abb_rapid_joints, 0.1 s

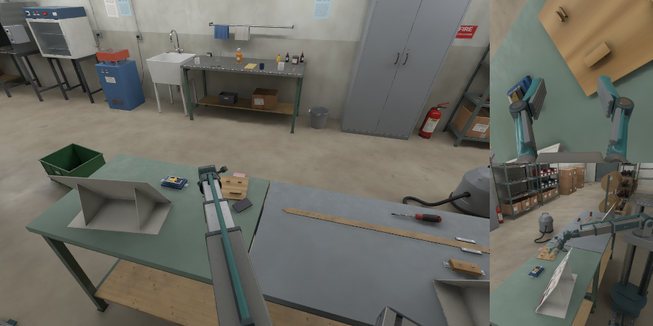R joints 40 82 129 121 0 -43 64, 698 -539 917, 47 -40 -79, -83 11 -55, 65. Torso joints 710. Base. Camera 6 99 1716, 48 -66 -58, -81 -58 0
MoveAbsJ [39.7,81.6,129.2,120.8,-0.3,-43.5,64.1], vmax, fine, tool0;
g_MoveTo 65.4;
Set_torso [710.2];
Set_base [0.0,0.0,0.0];

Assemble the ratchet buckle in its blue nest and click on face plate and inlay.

MoveAbsJ [42.7,82.1,112.7,104.5,-7.7,-49.2,71.6], vmax, fine, tool0;
Set_base [0.1,0.0,0.0];
